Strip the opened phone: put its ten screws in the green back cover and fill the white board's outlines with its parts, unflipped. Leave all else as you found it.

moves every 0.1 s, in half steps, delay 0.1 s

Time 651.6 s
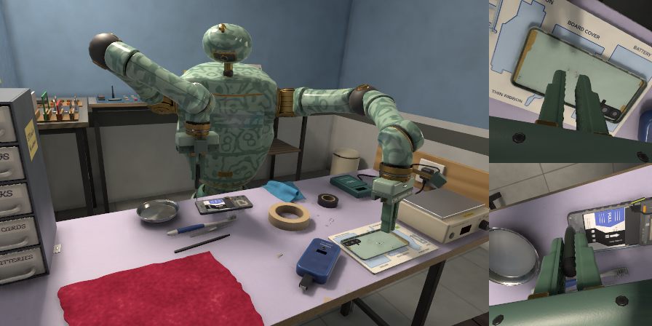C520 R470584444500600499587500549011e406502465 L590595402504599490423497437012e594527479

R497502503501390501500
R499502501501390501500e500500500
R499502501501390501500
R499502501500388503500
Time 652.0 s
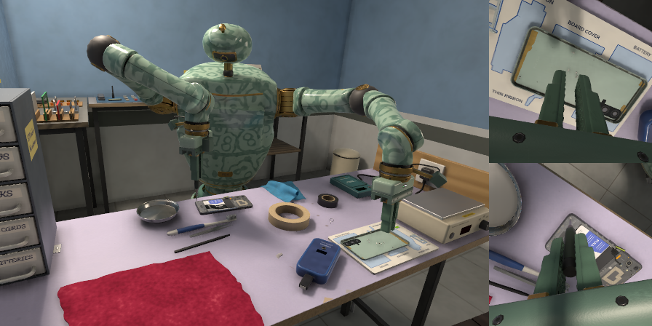C520 R470584444501600500523500597011e405503465 L590595402504599490423497437012e594527479

R499502501500388503500
R499502501500390503500
R499502501501390501500
R500502500501390501500e503498500
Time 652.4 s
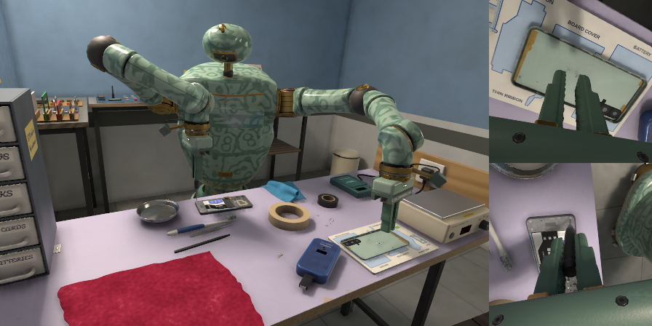C520 R470584444500600499443501582011e405503464 L590595402504599490423497437012e595527479

R500502500500390503500
R500502500500390503500
R499502499501388501500
R499502499501388501500
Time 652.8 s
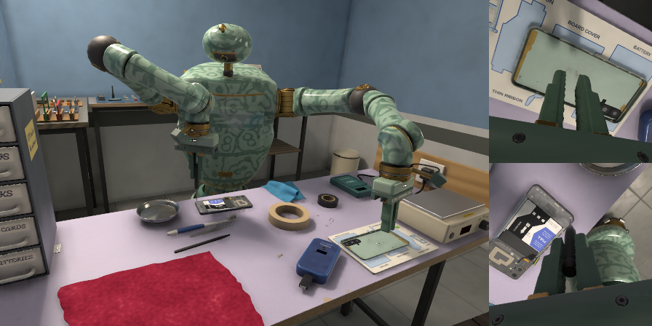C520 R470584444500600500401500514011e406503464 L590595402504599490423497437012e594527479

R500502500500390500500
R500502500499398501500
R500502500499434501500
hold
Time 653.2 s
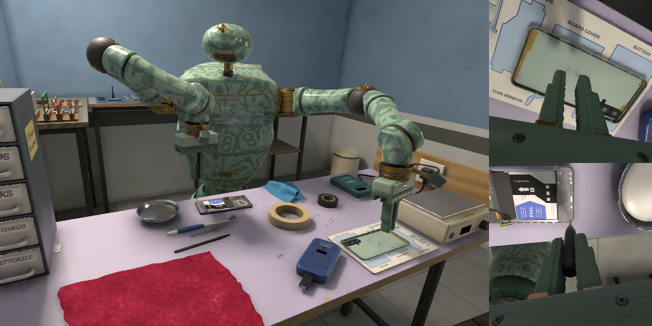C520 R470584444500600500422500437011e405504464 L590595402504599490423497437012e594527479

hold
hold
R500496500
R499492501499502499500
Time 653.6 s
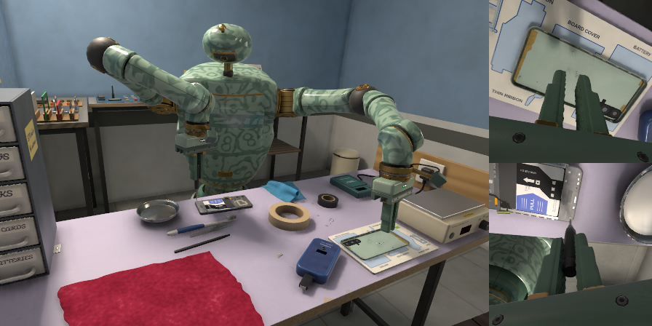C520 R470584444500600500429500430011e405504464 L590595402504599490423497437012e594527479

R499490501499514499500
R499490501500532500500e501492504
R500492503500566500500e504490504
R501494501499598499500e503494503
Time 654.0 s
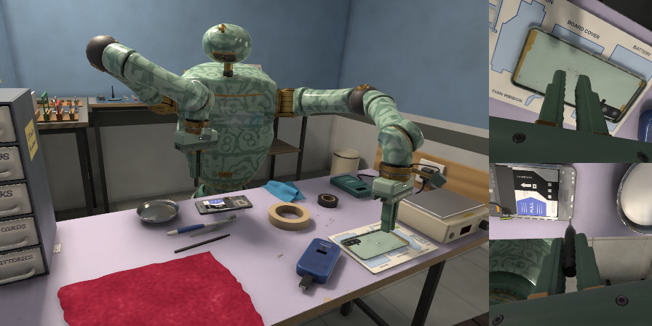C520 R470582444500600500417500444011e405503465 L590595402504599490423497437012e595527479

R499496501499612499500
R499498501499616499500
R499498501499616499500e504496502
R500500503500616497500
